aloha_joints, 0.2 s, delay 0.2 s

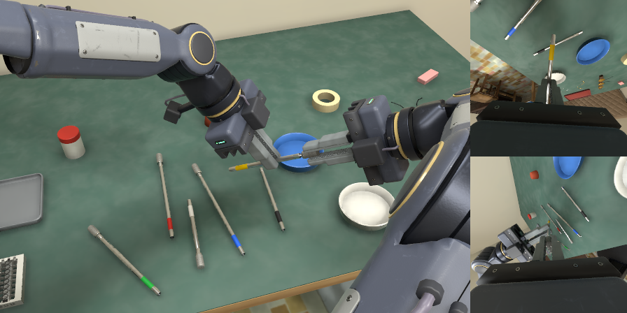R joints 8 59 -8 53 44 82 169, 629 -142 173, 0 85 -53, -23 -52 -82, 11. L joints -20 60 -4 64 16 44 99, 628 -74 138, 17 -51 -84, 98 9 15, 7. Torso joints 522. Camera 131 -233 655, 65 29 -70, 38 -92 -2
[-0.348, 1.048, -0.071, 1.111, 0.275, 0.769, 1.733, 0.06, 0.141, 1.021, -0.135, 0.925, 0.765, 1.431, 2.950, 0.10, 0.522]

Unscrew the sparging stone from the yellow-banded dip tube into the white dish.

[-0.340, 1.068, -0.066, 1.066, 0.275, 0.829, 1.730, 0.00, 0.190, 1.016, -0.029, 0.934, 0.689, 1.400, 2.312, 0.00, 0.522]
